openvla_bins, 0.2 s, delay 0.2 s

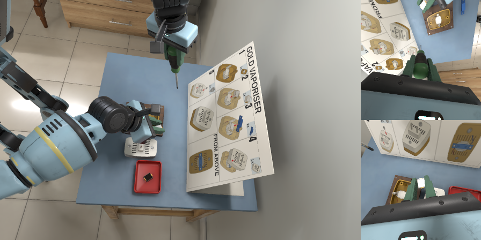R -67 22 739, 49 16 86, 38 85 -38, 19. L -16 -167 638, 3 40 92, -84 -49 24, 29. Camera 758, 18 -46 -87

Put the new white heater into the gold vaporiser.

123 117 127 134 110 96 32 128 128 128 128 128 128 1
